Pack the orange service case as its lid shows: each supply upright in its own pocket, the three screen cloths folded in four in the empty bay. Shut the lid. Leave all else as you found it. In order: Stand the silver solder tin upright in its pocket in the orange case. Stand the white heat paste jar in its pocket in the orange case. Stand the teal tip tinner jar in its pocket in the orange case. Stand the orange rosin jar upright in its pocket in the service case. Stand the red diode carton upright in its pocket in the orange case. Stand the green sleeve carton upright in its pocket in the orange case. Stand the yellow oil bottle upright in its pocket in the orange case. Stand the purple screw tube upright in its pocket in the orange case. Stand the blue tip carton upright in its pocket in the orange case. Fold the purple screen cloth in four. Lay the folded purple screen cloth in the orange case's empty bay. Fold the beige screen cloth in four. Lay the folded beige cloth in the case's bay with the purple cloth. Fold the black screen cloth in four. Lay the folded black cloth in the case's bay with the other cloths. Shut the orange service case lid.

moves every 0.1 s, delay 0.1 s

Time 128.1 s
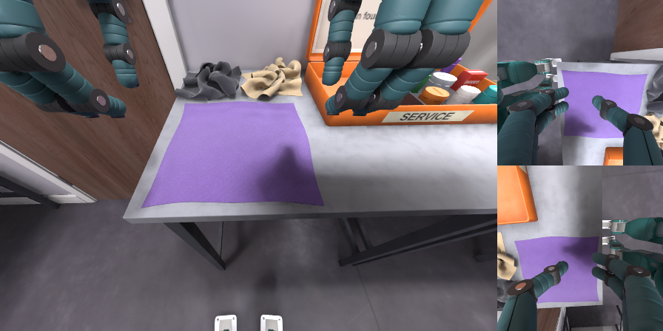C552 R525522288500600500500500400034t500474645i512525647m488525646e595437283 L472522288500600500500500600034t500526645i512476646m488476646e407430277 E500552

R499528492 L500529493
R500530491 L500532492
R499530492 L499530492
R499528493 L500528493
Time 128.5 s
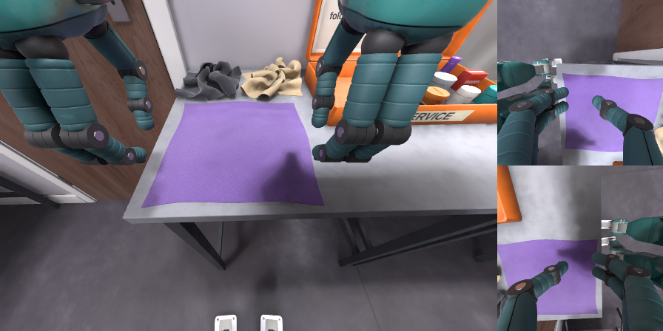C552 R525535284500600500500500400034t500474645i512525647m488525646e593445286 L472535285500600500500500600034t500526645i512476646m488476646e409438281 E500552

R500525495 L500525495e506514507
R500521496 L500522497e506511506
R500518498 L500518499
R500516499e496508503 L500517499
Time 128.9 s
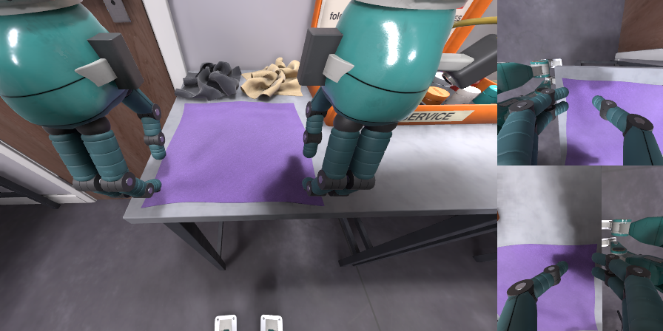C552 R525544283500600500500500400034t500474645i512525647m488525646e591451288 L472545283500600500500500600034t500526645i512476646m488476646e411444284 E500552

R500515500 L500515500
R500513501 L500513500
R500510500 L500509500
R500505500 L500505500
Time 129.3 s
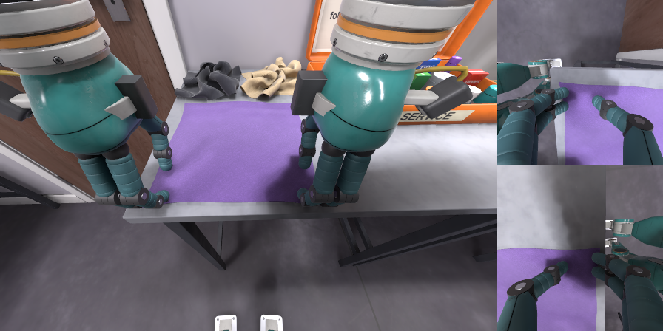C552 R525550283500600500500500400034t500474645i512525647m488525646e590455289 L472550283500600500500500600034t500526645i512476646m488476646e412448285 E500552

hold
hold
R500501500 L500501500
hold
R500501500
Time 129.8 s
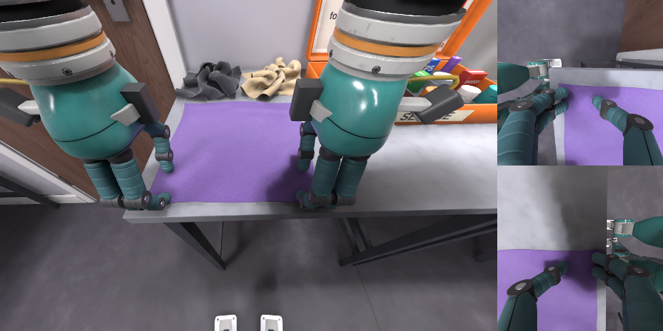C552 R525550283500600500500500400034t500474645i512525647m488525646e590455289 L472551283500600500500500600034t500526645i512476646m488476646e412448285 E500552

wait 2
Li500499501
hold
R500501500 L500501500
L500502500
R500501500
hold
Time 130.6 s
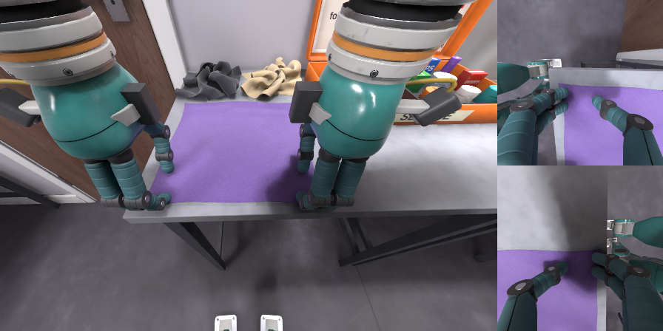C552 R525551283500600500500500400034t500474645i512525646m488525646e590455289 L472551283500600500500500600034t500526645i512476646m488476646e412448285 E500552

hold
R500501500 Li500498501
R500502500
hold
Lt500499500
Rm500501501
Ri500501501
hold
Rm500502501 L500503500i500497500
hold
Li500497501
Rm500502501
R500503500 Lt500501501m500500501
hold
Rt500504500i500497500m500497500 Lt500496500i500502501m500503501
Rt500505500i500495500m500496500 Lt500495500i500504500m500505500
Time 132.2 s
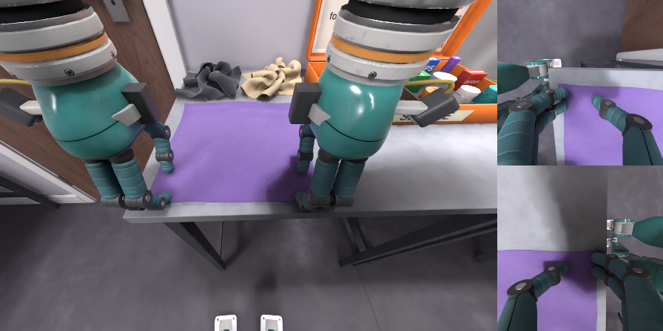C552 R525551283500600499500499400032t500475645i512524646m488524646e590456289 L472551283500600500500500600033t500525646i512475647m488476647e412448285 E500552

Rm500495500 Lt500494500i500505500m500505500
Rt500505500i500495500 Lt500495500i500505500m500505500
Rt500505500i500496500m500496500 Lt500495500i500505500m500505500
Rt500505500i500496500m500496500 Lt500495500i500504500m500505500
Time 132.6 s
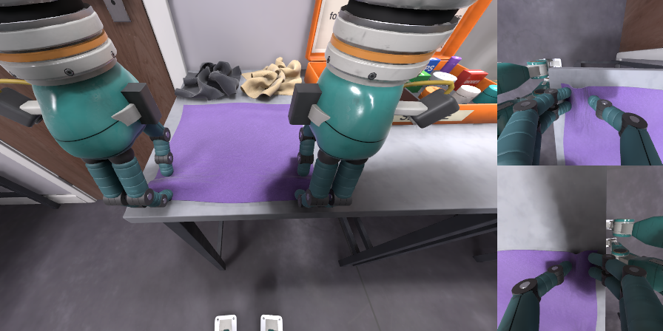C552 R525551283500600499500499400021t500481645i512519646m488519646e590456289 L472551284500600500500500600021t500519646i512481646m488481646e412448285 E500552

R501502501t500505500i500496500 Lt500495500i500504500m500505500
Rt500505500m500497501 L499503500t500495500i500504500m500505500
Rt500505500i500497501m500497501 Lt500495500i500504500m500505500
Rt500505500i500497501m500497501 Lt500495500i500504500m500505500
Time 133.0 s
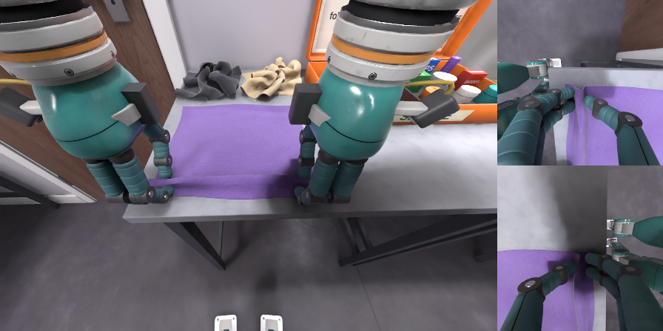C552 R525551283500600500500500400011t500487645i512515646m488515646e590456289 L472551284500600500500500600011t500513645i512485646m488487646e412448285 E500552

Rt500505500i500496500m500496500 Lt500495500i500504500m500505500
Rt500505500i500495500m500496500 Lt500500499i500505500m500505500
Rt500505500m500496500 Li500505500m500506500
Rt500505500i500496500m500496500 Li500506500m500506500
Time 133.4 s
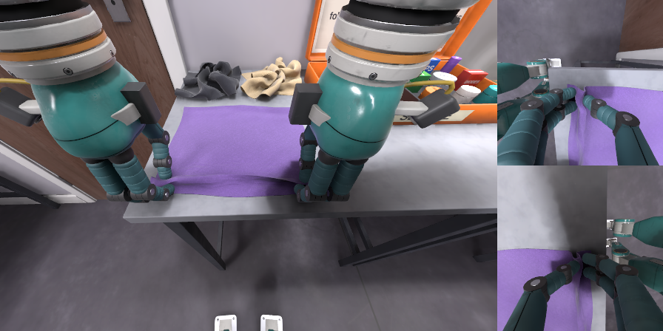C552 R525551283500600500500500400002t500491646i512511646m488511646e590456289 L472551283500600500500500600008t500514646i512488647m488490647e412448285 E500552

Rt500506499i500495500m500496500 Lt500499500i500506500m500501500
Rt500505499m500495500 Lt500499500i500506499
Rt500502499i500499500m500494500 Li500507499m500500499
Lt500495498i500505498m500506498
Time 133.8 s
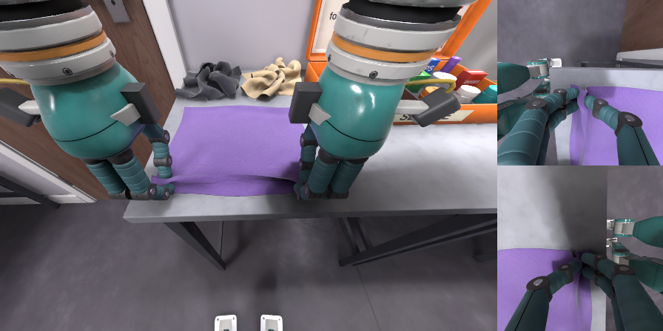C552 R525551283500600500500500400001t500492647i512510647m488509647e590456289 L472551283500600500500500600007t500515646i512492647m488491647e412448285 E500552

Rt500507497i500495498m500496498 Lt500487495i500509496m500512496
Rt500516492i500489495m500491495 Lt500481491i500512494m500517493
Rt500523488i500483493m500485493 Lt500482491i500512494m500515493
Rt500524487i500482492m500484492 Li500512494m500514493
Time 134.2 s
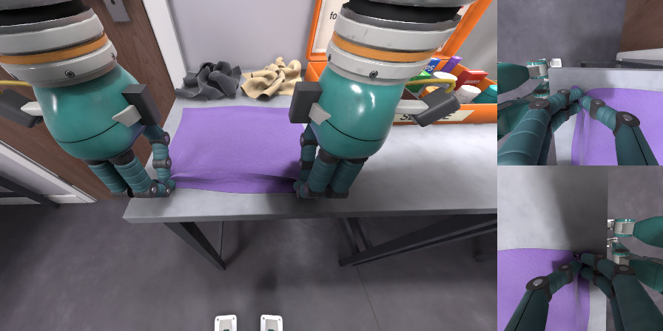C552 R525551283500600500500500400000t500493646i512509647m488507646e590456289 L472551283500600500500500600000t500509644i512497645m488496645e412449285 E500552

hold
hold
Rt500504496i500492496m500493496
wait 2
Rt500508495i500492495m500493495
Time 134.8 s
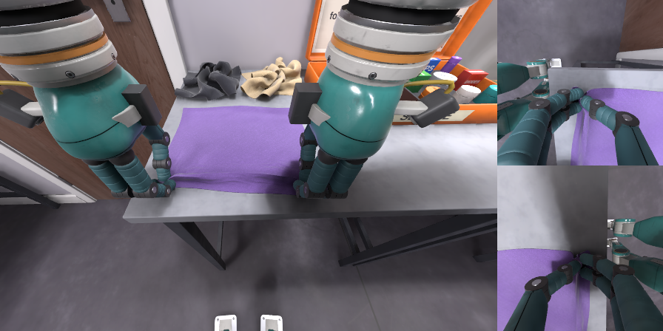C552 R525551283500600500500500400000t500491645i512507645m488506645e590456289 L472551283500600500500500600000t500509644i512497645m488496645e412449285 E500552

Rt500514492
Rt500516492i500492495m500493495
Rt500513494i500491495m500492495
Rt500508497m500491495
Rt500506498i500490495
Rt500510496
Rt500511495
hold
R500500500
R500496501 L499498501
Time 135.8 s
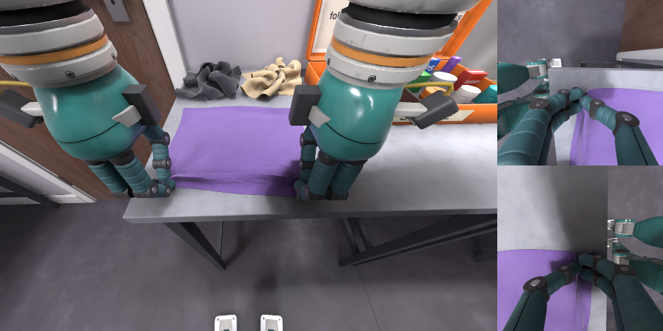C552 R525551283500600500500500400000t500493644i512506643m488507644e590456289 L472551283500600500500500600000t500509644i512497645m488496645e412449285 E500552

R500491502 L499492502
R500484503 L500486504i500512494
R500481505 L500482506
R501480508 L500481510
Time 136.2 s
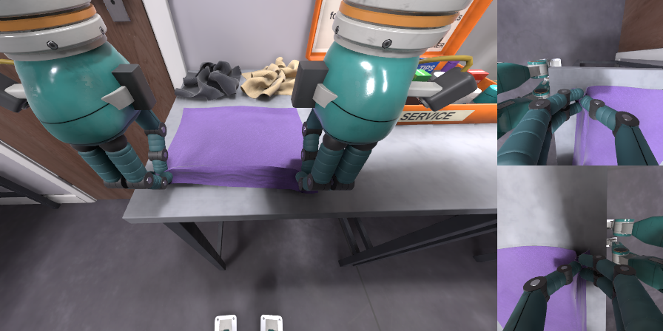C552 R525545284500600500500500400000t500493644i512506643m488507644e591452288 L472546285500600500500500600000t500509644i512497645m488496645e411445284 E500552

R500481511 L500481513e498485495
R500483514 L500483514e499486496
R500485516 L500485515
R501487517 L500488517
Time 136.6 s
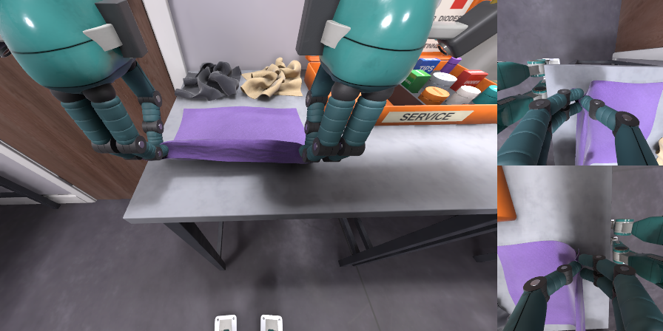C552 R525538290500600500500500400000t500493644i512506643m488507644e592447287 L472539291500600500500500600000t500509644i512497645m488496645e410440282 E500552

R501488519 L500488519
R500491520e498493499 L500491520
R500494520 L500494520
R500496517 L500496517
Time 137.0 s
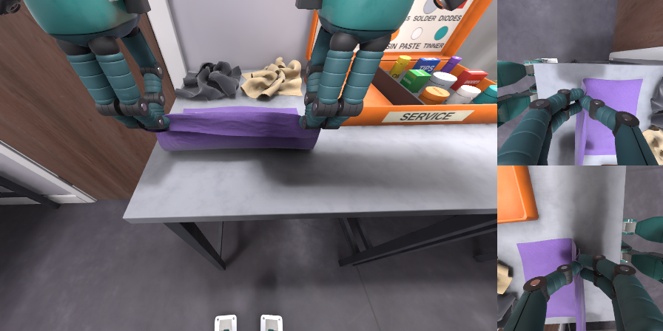C552 R525533299500600500500500400000t500493644i512506643m488507644e592444286 L472534300500600500500500600000t500509644i512497645m488496645e410438282 E500552

R500498512 L500498512
R500498506 L500498507
hold
hold
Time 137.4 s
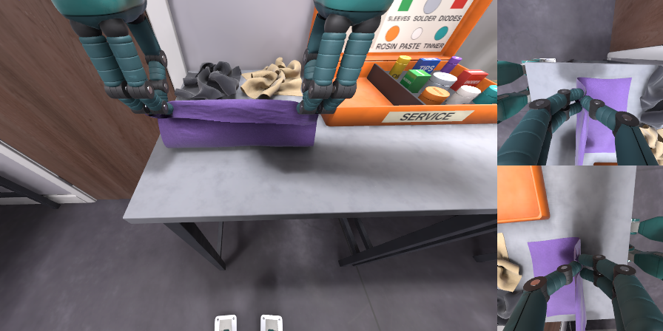C552 R525533302500600500500500400000t500493644i512506643m488507644e592444286 L472533303500600500500500600000t500509644i512497645m488496645e410438282 E500552

hold
hold
hold
R501501500
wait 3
R501502505 L500502504
R501503510 L500504509
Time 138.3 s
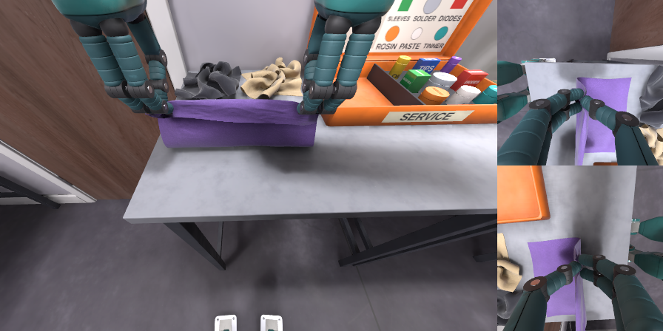C552 R525533302500600500500500400000t500493644i512506643m488507644e592445287 L472533303500600500500500600000t500509644i512497645m488496645e411439282 E500552

R500505515 L500506515
R500506519 L499507519
R500508520 L500508520
R500509520 L500508520
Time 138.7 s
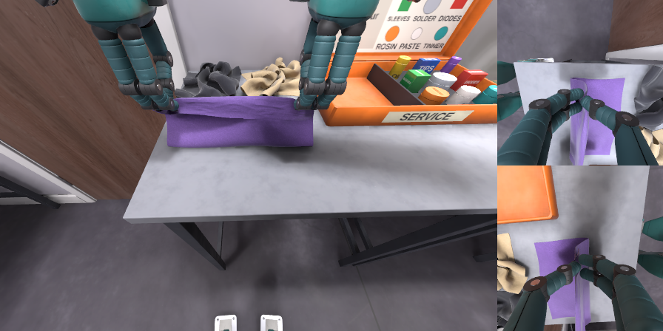C552 R525535309500600500500500400000t500493644i512506643m488507644e590448288 L472536310500600500500500600000t500509644i512497645m488496645e413442284 E500552

R500511519 L500510519
R501512518 L500512518
R501514515 L500514516
R500516514 L500516514e508510505
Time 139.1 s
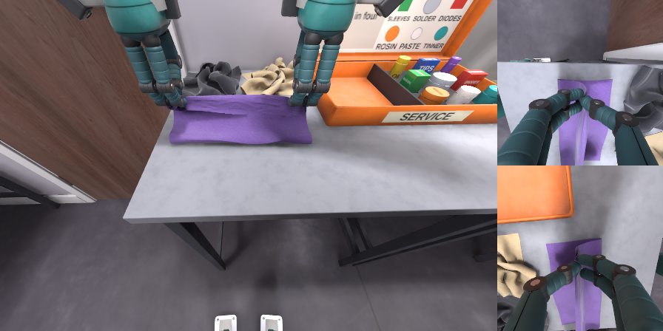C552 R525540317500600500500500400000t500493644i512506643m488507644e587452289 L472541318500600500500500600000t500509644i512497645m488496645e416447286 E500552

R500517513 L500517513e508510505
R500518512 L500518512
R500515509 L500515509
R500511505 L500511505
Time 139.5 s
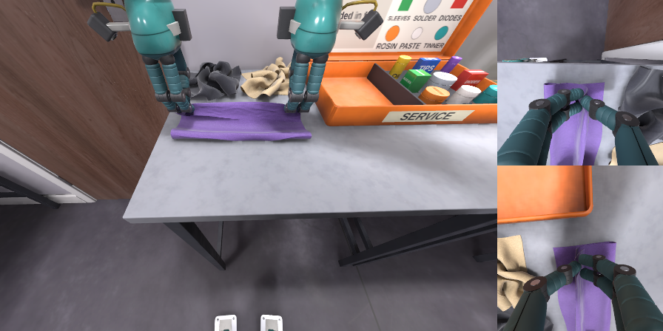C552 R525547322500600499500499400000t500493644i512506643m488507644e585458291 L472548324500600500500500600000t500509644i512497645m488496645e419452288 E500552

hold
hold
R500501500 L500501500
hold
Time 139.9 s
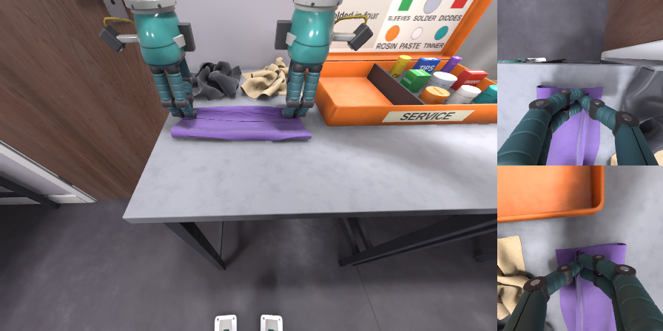C552 R525549323500600500500500400000t500493644i512506643m488507644e584459291 L472550324500600500500500600000t500509644i512497645m488496645e419453289 E500552

hold
hold
Rt500492501i500510503m500509503
Rt500484502i500517504m500516504 Lt500490495i500505497m500507496
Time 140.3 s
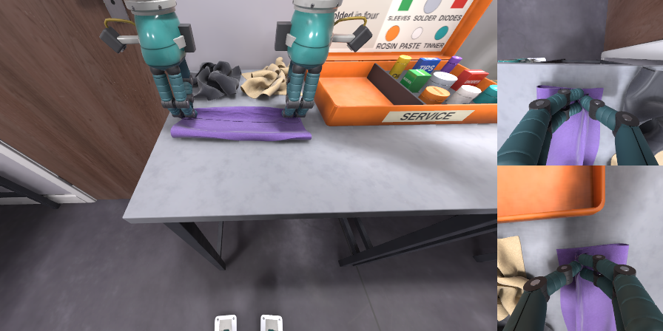C552 R525550323500600500500500400000t500493644i512506643m488507644e584459291 L472550324500600500500500600000t500509644i512497645m488496645e419453289 E500552

Rt500482502i500519504m500518504 Lt500502499i500493500m500495500
Rt500492500i500508501m500508501 Lt500510502i500485502m500486502
Rt500499500i500501500m500501500 Lt500512502i500484502m500484502
Rt500503500i500497500m500497500 Lm500488501
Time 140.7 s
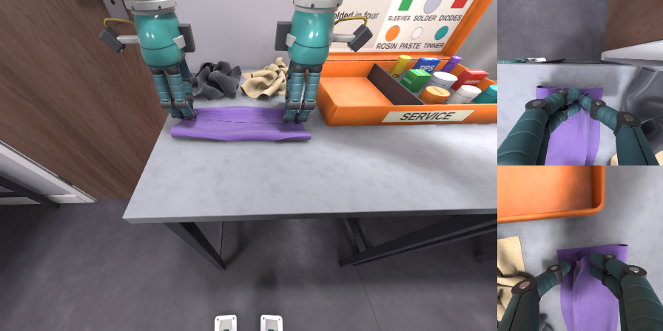C552 R525550323500600500500500400027t500477646i512522647m488522647e584459291 L472550324500600500500500600009t500514644i512488646m488488646e419453289 E500552

Rt500502500m500498500 Li500496500m500495500
Lt500501500i500499500
hold
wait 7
R500494501 L500493501
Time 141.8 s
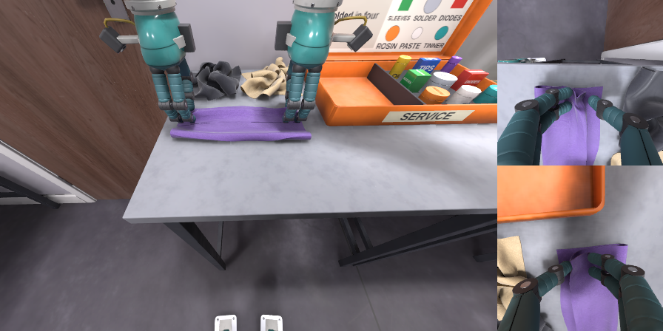C552 R525550323500600500500500400023t500480646i512519647m488520647e584459291 L472550324500600500500500600023t500521645i512481646m488481647e419453289 E500552

R500488501 L500487501
R500484501 L500485501
R501485501 L499486501
R501486501 L500486501
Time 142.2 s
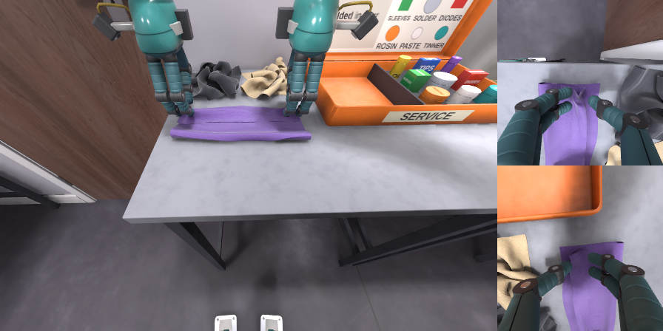C552 R525544323500600500500500400023t500480646i512519647m488520647e585455290 L472545325500600500500500600023t500521645i512481646m488481647e418450288 E500552

R500486501 L500485501
R499486501 L500486501
R500487501 L500487501
R500492500 L500492501
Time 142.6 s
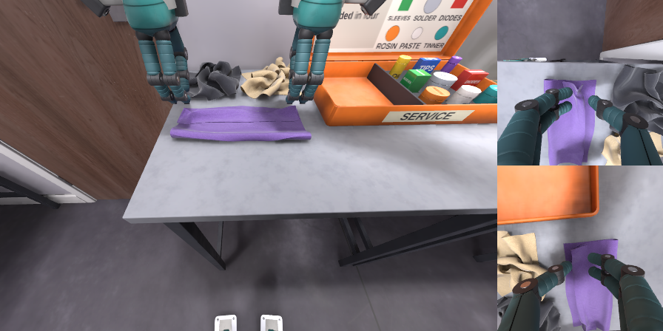C552 R525538324500600500500500400023t500480646i512519647m488520647e586452290 L472539325500600500500500600023t500521645i512481646m488481647e417446287 E500552

R500497500
hold
hold
R498502498t500501499i500498499m500498499 L502502498t500496500i500504500m500505500
R496506496t500507498i500494498m500494498e496499501 L504505495
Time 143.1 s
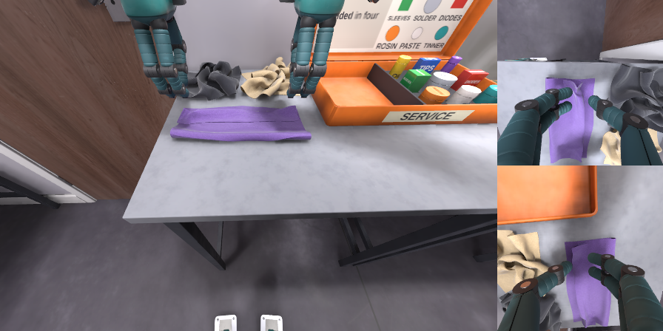C552 R525537324500600500500500400023t500480646i512519647m488520647e586452290 L472538325500600500500500600022t500520645i512481646m488481647e417446287 E500552

R493510493t500503500i500496500m500496500 L506509493t500498500i500501500m500501500
R490511492t500504499i500497499m500497499 L508511492t500495499i500504499m500504499
R490513491t500510496i500491497m500491497 L508512491t500498500i500502500m500501500
R492514492t500501500i500499500m500498500 L508513491t500495498i500504499m500505499
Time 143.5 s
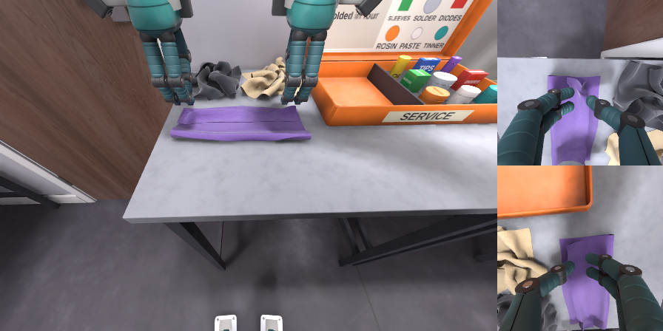C552 R522541321500600500500500400013t500485644i512514646m488515646e583453291 L475542322500600500500500600013t500516645i512485646m488485646e419448288 E500552

R494516494t500506499i500495499m500495499 L505515494t500501500i500499500m500499500
R496517496t500497502i500502501m500502501 L503517496t500501501i500499501m500499501
R499514499t500496502i500503501m500503501 L502515499i500499501
R500510500i500504502 L501510500
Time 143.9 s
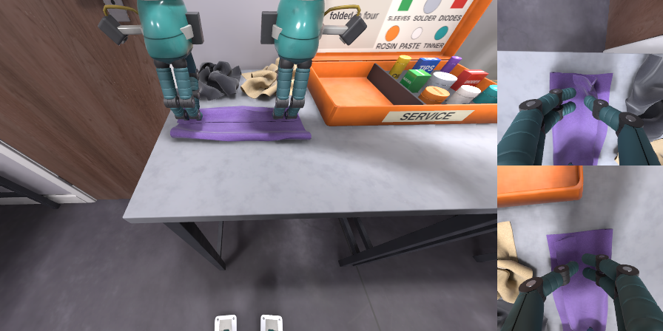C552 R519548319500600500500500400006t500489644i512511645m488511645e581457292 L477548320500600500500500600013t500515645i512485646m488486647e421452289 E500552

R500506500 L500505500
Rm500501501
R500500500
hold
hold
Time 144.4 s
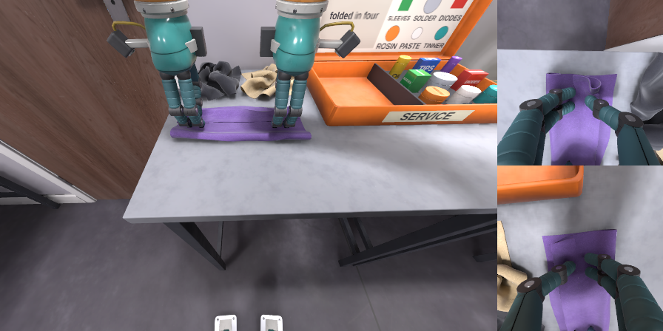C552 R519550319500600500500500400013t500485645i512514647m488514647e581458292 L477550320500600500500500600013t500515646i512485647m488485647e421453289 E500552

R500500503 L500500503
R500500506 L500500506
R500500509 L500500509
R500500511 L500500512
R500500513 L501500513
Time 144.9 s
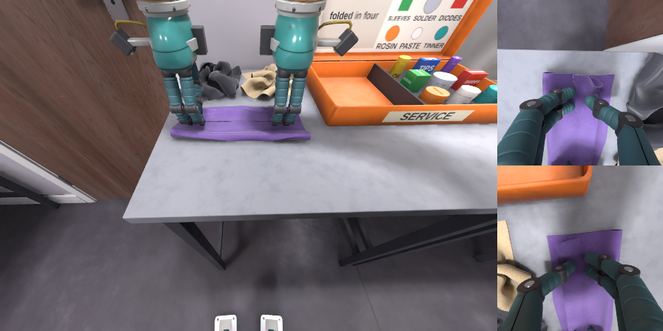C552 R519550322500600500500500400013t500485645i512514647m488514647e580459292 L477550323500600500500500600013t500515646i512485647m488485647e422454290 E500552

R500500513 L500500513
R500500513 L500500513
R500500513 L500500513
R500500513 L500500513
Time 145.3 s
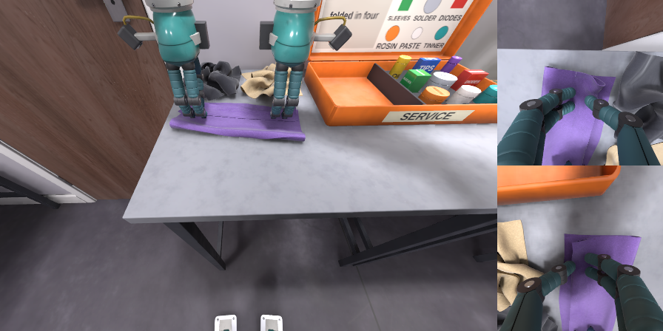C552 R519550327500600500500500400013t500485645i512514647m488514647e577461292 L477550329500600500500500600013t500515646i512485647m488485647e425456290 E500552

R500500513 L500500513
R500500513 L500500513
R500499513 L500500513
R500498512 L501498513
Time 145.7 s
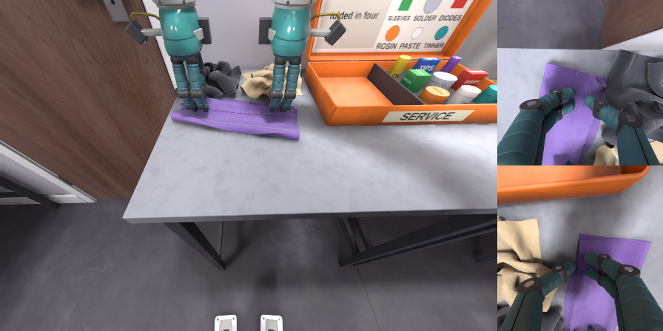C552 R519550333500600500500500400013t500485645i512514647m488514647e575462293 L477550334500600500500500600013t500515646i512485647m488485647e427458291 E500552

R500496511 L500496511
R500492507 L500492506
R500488503 L500489502e501491499
R500486500 L500487501e499489499
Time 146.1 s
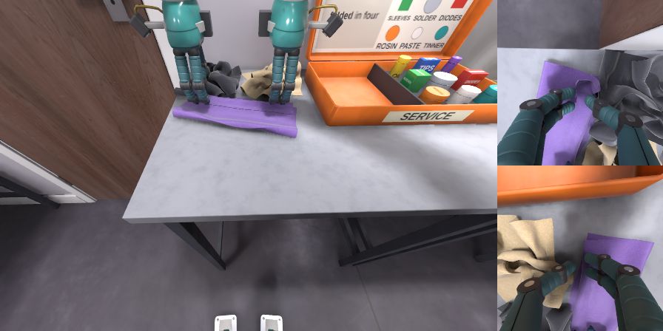C552 R519548337500600500500500400013t500485645i512514647m488514647e573461293 L477548338500600500500500600013t500515646i512485647m488485647e428456291 E500552

R500486500 L500487500e498491499
R500488499 L500489499e497493499
R500487500 L500487501e498492499
R500490500 L500490500e498494499
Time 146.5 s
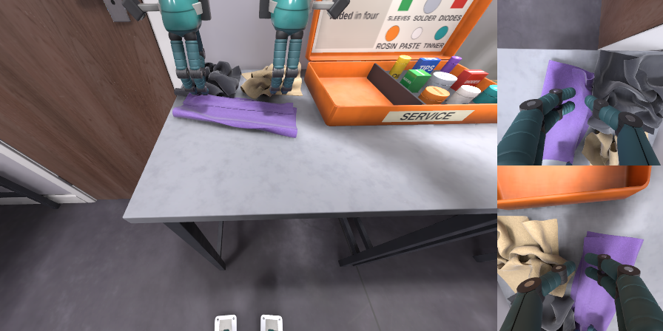C552 R519542337500600500500500400013t500485645i512514647m488514647e575458293 L477542338500600500500500600013t500515646i512485647m488485647e428453291 E500552

R500493500 L500494500e499496499
R500496500 L500496500
hold
hold
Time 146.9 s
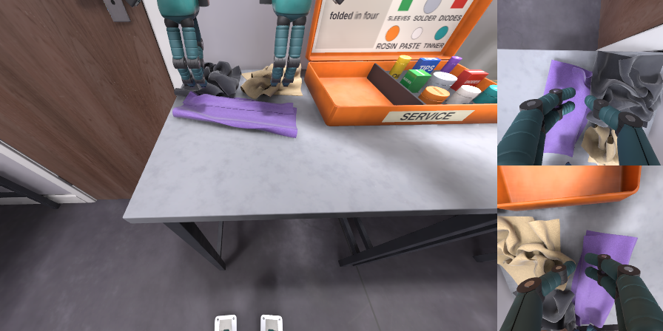C552 R519539337500600500500500400013t500485645i512514647m488514647e575457293 L477539338500600500500500600013t500515646i512485647m488485647e427452291 E500552

hold
R500500495 L499501499
R501501489 L498501497
R502501482 L496501494
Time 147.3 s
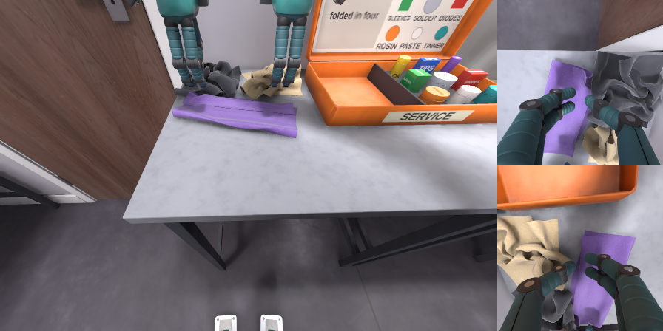C552 R520539334500600500500500400013t500485645i512514647m488514647e576456292 L477540337500600500500500600013t500515646i512485647m488485647e427452290 E500552

R503502478 L495501493
R503502476 L494502493
R502503475 L495503493
R502505478 L495506492
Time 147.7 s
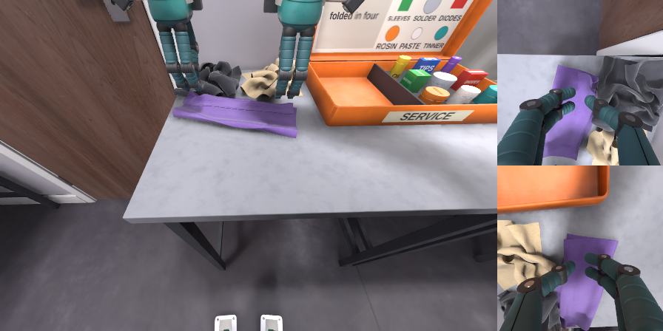C552 R521540324500600500500500400013t500485645i512514647m488514647e582454291 L475541334500600500500500600013t500515646i512485647m488485647e424451290 E500552

R502510481 L496509493
R501515488 L498514495
R500518494 L499516497
R500516498e496506501 L500515499
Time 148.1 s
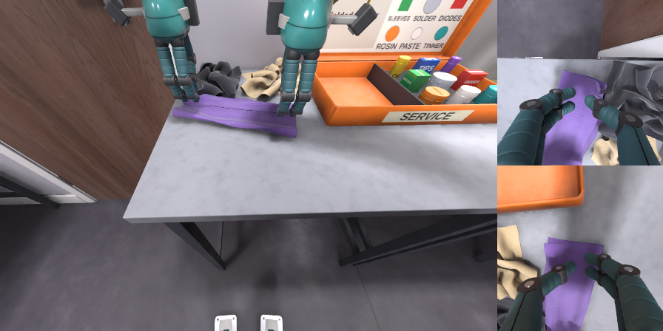C552 R521546319500600500500500400013t500485645i512514647m488514647e583456291 L473546332500600500500500600013t500515646i512485647m488485647e423453290 E500552

R500511500 L500510500
R500507501 L500507500
R500508500 L500508499
R500506500 L500507500
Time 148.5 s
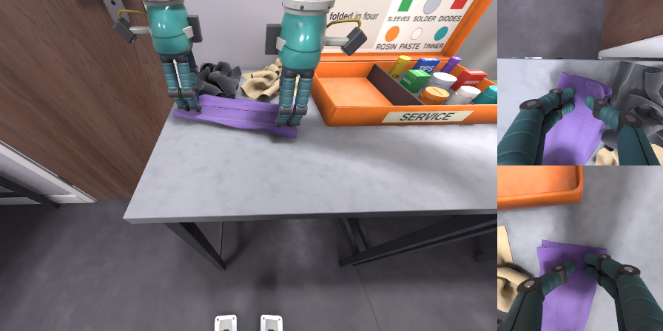C552 R521550319500600500500500400013t500485645i512514647m488514647e582458291 L473550332500600500500500600013t500515646i512485647m488485647e423456290 E500552

R500504500 L500504501
L500502500
Lt500501500
Lm500500499
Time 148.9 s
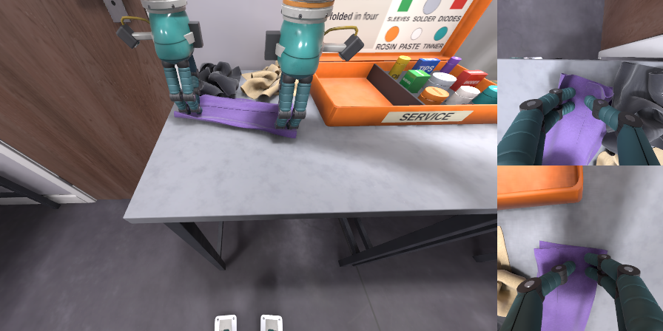C552 R521551319500600500500500400012t500485645i512514647m488514647e582459291 L473551332500600500500500600012t500515645i512486647m488485647e423456290 E500552

hold
R500501500 Lt500502501
R500501499 L500502497
R500501497i500501500 L500502493
R501501495m500501500 L500502488
R502501493 L500502485
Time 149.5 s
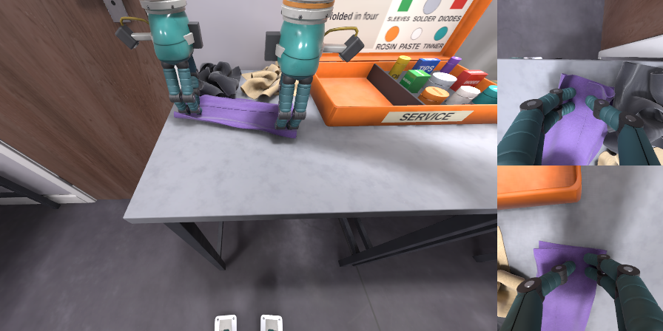C552 R521551318500600500500500400012t500485645i512513646m488514647e582458291 L474551330500600501500499600014t500517646i512486647m488485646e422455290 E500552

R502501492i500503501 L499502483
R502501491 L499502483t500499500i500499500
R502501492m500502500 L500502483
R502501492i500504501 L500502483
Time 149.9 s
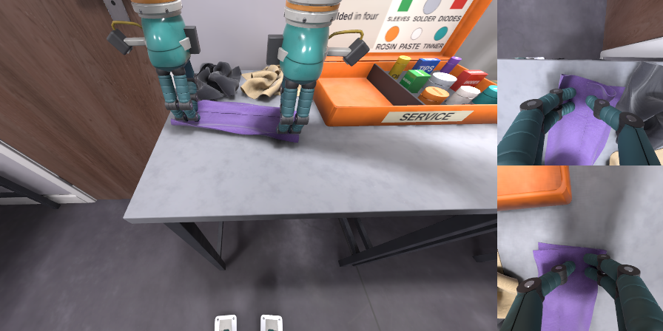C552 R522551314500600500500500400012t500484645i512513646m488514646e584458291 L474551324500600501500499600014t500517646i512486646m488485646e420453289 E500552

R502501492 L499502483
R501501491i500504502 L499502483t500499500
R501501491m500501501 L499502483
R502501492 L499502484t500498500
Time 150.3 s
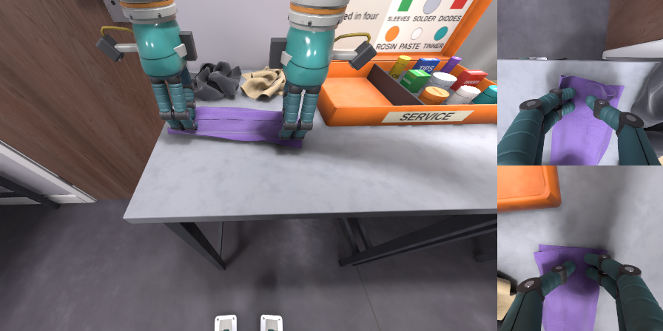C552 R522551311500600500500500400013t500484645i512514646m488515646e585457290 L474551317500600501500499600014t500516646i512486646m488485646e418452288 E500552

R502501494 L500502487
R502501496t500500501 L500502490
R501501497 L500502494
L499502497
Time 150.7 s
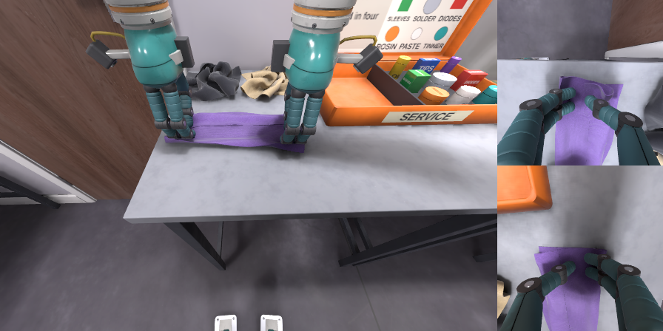C552 R523551309500600500500500400013t500485646i512514646m488515647e586457290 L474551312500600501500499600013t500515646i512486646m488485646e417451287 E500552

Ri500504502m500499500
hold
Rt500499500 L499501499
R500496500 L499496499
R501489500t500499499i500504501 L500490499e499491499
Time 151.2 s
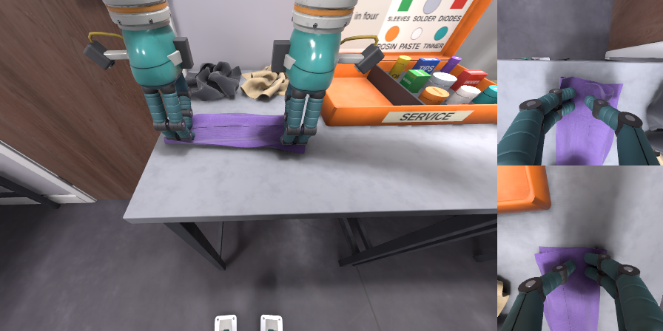C552 R523550309500600500500500400014t500484646i512516648m488514647e586456290 L474550312500600500500500600012t500515646i512485646m488485646e416451287 E500552

R501481504i500502500 L500482503t500501499e499486498
R501478508i500498499 L500478507t500501500
R502479515i500497499 L500480512
R503484519t500501500 L499485515
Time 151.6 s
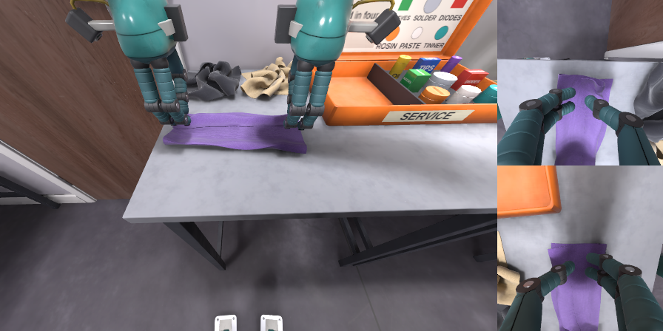C552 R523541312500600500500500400014t500484645i512516647m488514647e587451289 L474542315500600500500500600013t500516645i512485646m488485646e416445286 E500552

R503488518 L499490514
R502492513 L499493510
R501496507 L500496505
hold
